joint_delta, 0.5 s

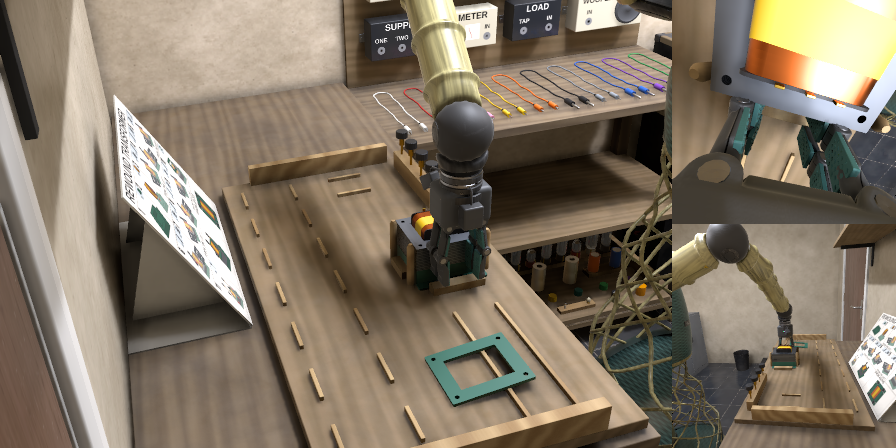R joints 114 23 50 104 107 57 172, 716 -34 62, 0 0 -100, -97 24 0, 47. Torso joints 622. Camera 1353 738 728, -41 -76 -51, -86 50 -5

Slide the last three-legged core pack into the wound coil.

R482482526467509515387540
